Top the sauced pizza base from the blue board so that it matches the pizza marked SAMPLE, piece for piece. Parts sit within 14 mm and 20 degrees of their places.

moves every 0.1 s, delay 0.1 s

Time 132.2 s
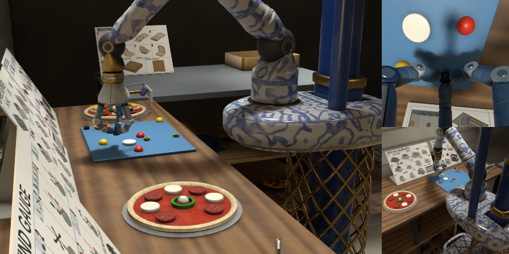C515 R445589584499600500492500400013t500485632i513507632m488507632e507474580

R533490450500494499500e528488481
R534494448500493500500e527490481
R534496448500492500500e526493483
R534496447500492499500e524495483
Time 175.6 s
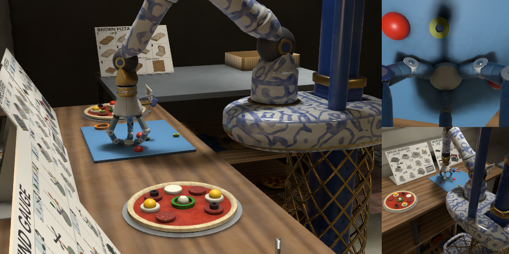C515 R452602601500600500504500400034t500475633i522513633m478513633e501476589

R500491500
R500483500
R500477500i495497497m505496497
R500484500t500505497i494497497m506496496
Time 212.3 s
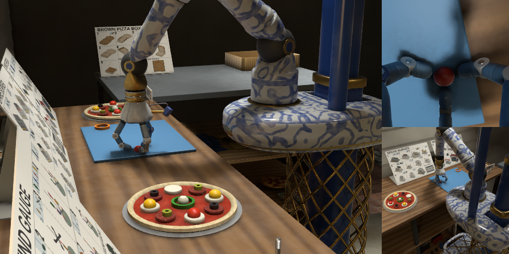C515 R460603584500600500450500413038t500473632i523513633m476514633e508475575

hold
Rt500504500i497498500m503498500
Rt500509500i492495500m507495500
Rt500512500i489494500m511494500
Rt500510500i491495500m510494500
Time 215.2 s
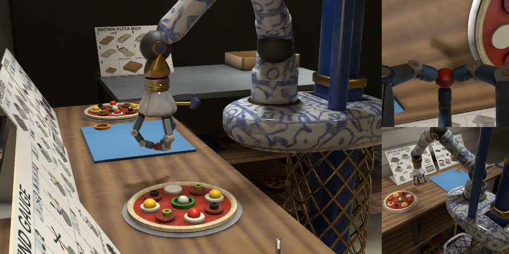C515 R480585531500600501450501413022t500481631i516509632m483509632e538471555

R516513458
R512516468
R508520477
R504520489499500501500
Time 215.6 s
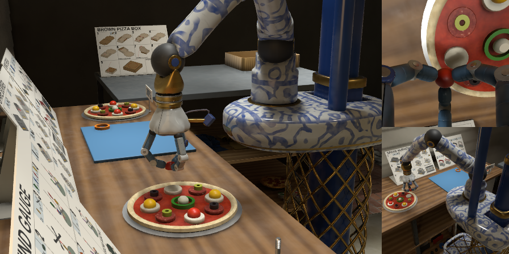C515 R487591513501600501450501413022t500481631i516509632m483509632e541478547

R501519497
R500514500
R499509501t500502499i497497498m504498498e500505497
R500504501t500501499i499499499m501499499
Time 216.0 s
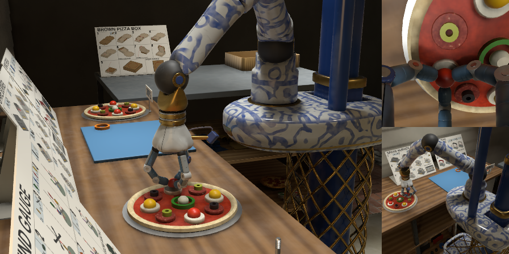C515 R488599509500600501450501413022t500481631i516509632m483509632e540483543

Rt500499500i501500500m499500500
Rt500499500i501501500m499501500
Rt500498500i502501500m498501500
R500500500t500497500i502502500m498502500
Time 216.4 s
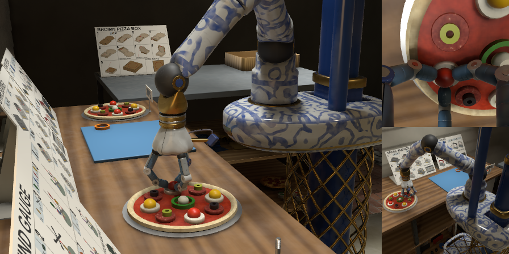C515 R488600510500600500450500413023t500480631i517509632m482509632e540484543

Rt500496500i504503500m497502500
Rm497502500
Rt500498501m498502501
Ri502501501
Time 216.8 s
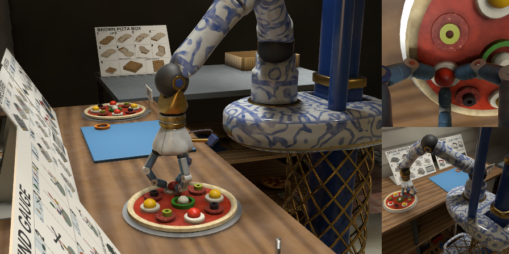C515 R488600510500600500450500413031t500476632i520511632m480511632e540484543

Rm499501501
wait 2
R500490500
R500479500t500498500i502501500m498501500
R501468503t500493501i507504501m493504501
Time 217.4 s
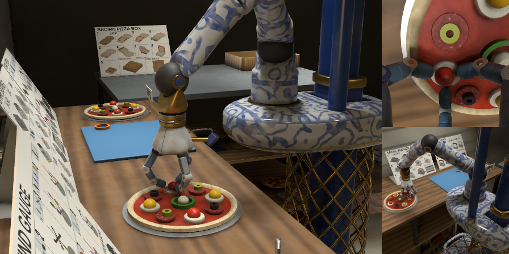C515 R488599509500600500450500413034t500475633i522512633m478512633e540483543

R503459506t500490506i511507508m488507508
R507452514t500483514i513508513m487508513
R510450522t500482512i512507510m488507510e518466528
R513453532t500483507i514508506m487508506e520465534
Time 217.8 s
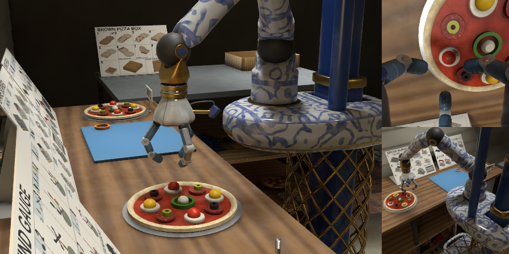C515 R490581513500600500450500413058t500464639i532519640m467519640e545472551

R517459539e519466540
R520466545e517468546
R522474548501500499500e514471550
R520484544e510478546
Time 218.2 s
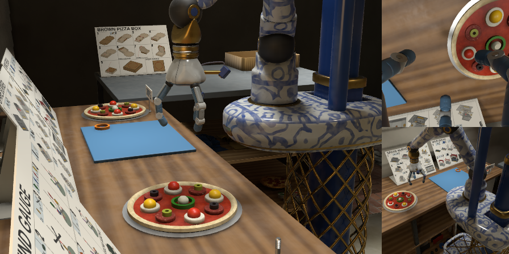C515 R497563529499600499450499413088t500447647i545526646m455526646e554457569

R517490538
R513495529
R509498520
R505500510
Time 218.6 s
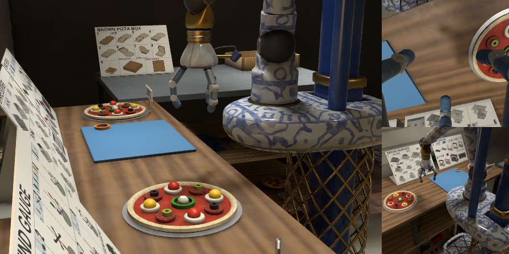C515 R504558546499600499450499413090t500447646i546527646m455527646e557449589

hold
hold
hold
hold
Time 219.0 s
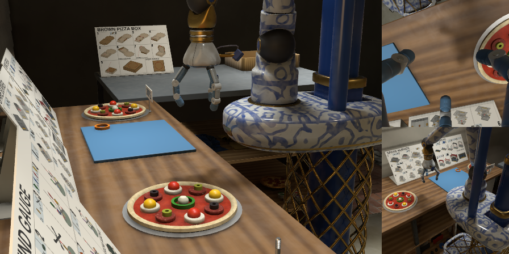C515 R506558548500600500450500413090t500447646i546527646m455527646e557448591

hold
hold
hold
hold
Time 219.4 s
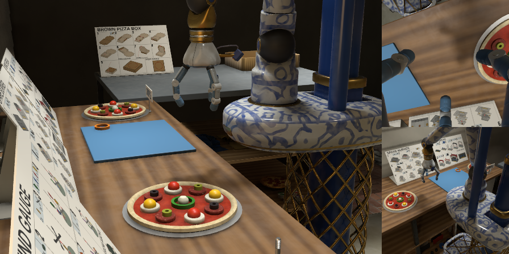C515 R506558548500600500450500413090t500447646i546527646m455527646e557448591

hold
hold
hold
hold
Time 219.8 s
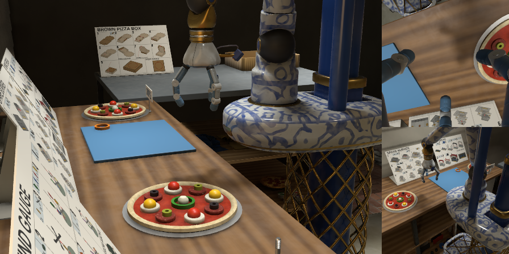C515 R506558548500600500450500413090t500447646i546527646m455527646e557448591

done
